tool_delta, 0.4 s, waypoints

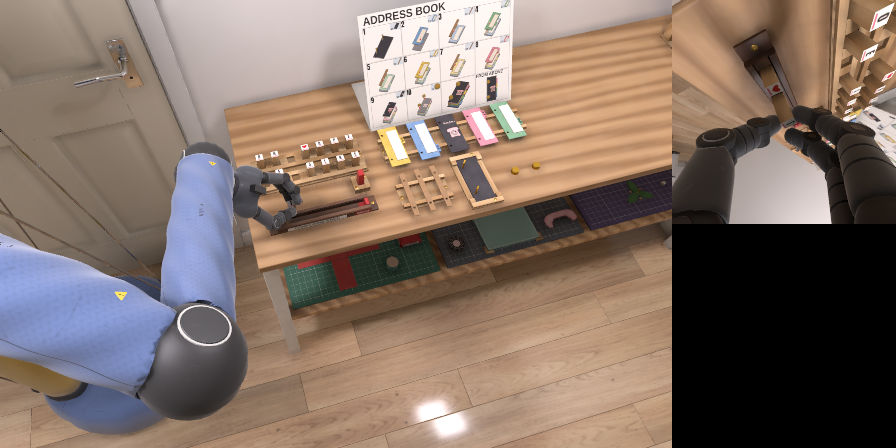R -123 973 622, 61 76 22, 10 -35 93, 7, tips 0 -14 176, 15 19 178, -15 12 176. Base. Camera 1067, -1 86 51, 100 2 0

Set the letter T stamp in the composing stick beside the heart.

R519489522499500500493t500506497i500492497m500499499 B500500500
